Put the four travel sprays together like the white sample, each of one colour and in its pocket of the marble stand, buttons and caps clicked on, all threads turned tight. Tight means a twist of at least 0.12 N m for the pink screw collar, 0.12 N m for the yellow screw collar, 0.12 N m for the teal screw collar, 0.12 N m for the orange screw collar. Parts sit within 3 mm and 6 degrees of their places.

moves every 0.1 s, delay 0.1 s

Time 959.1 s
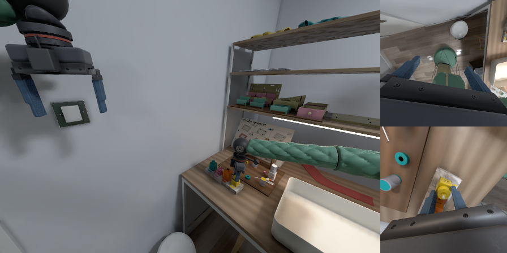C521 R568640399500600500483500402036e668565324 L433520321500600500596500528110e330500257

R499498499500448500500
R500498499500447500500e498499504
R500498499500446500500
R499498499500446500500
R499498499500445500500
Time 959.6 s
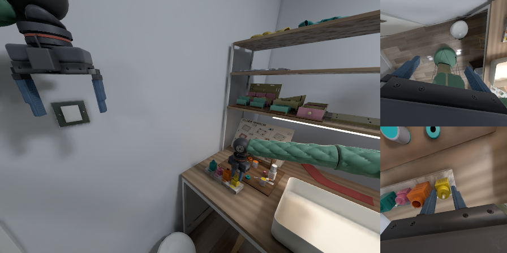C521 R568640399500600500567500426036e668564324 L433520321500600500596500528110e330500257

R499499499500446500500e497499505
R500498499500445500500
R499498499500446500500
R499499499500446500500e497500505
R500498499500446500500
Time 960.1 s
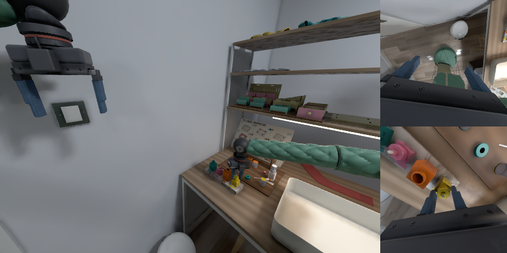C521 R568640399500600500599500517036e668565324 L433520321500600500596500528110e330500257

R500498499500445500500
R499498498500445500500e497499505
R499498499500445500500
R499498499501445500500
R500499499501446500500e497500505
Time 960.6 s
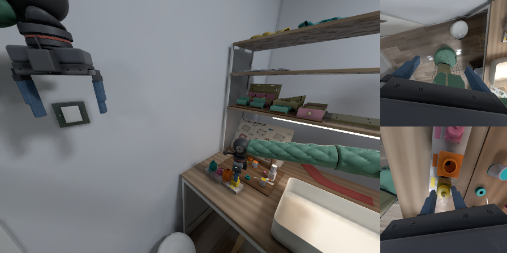C521 R568640399500600499539501592036e668564324 L433521321500600500596500528110e330500257

R500498499500445500500
R499497499500447500500
R499498498500446500500e498499505
R500498499500447500500
R500498499500446500500
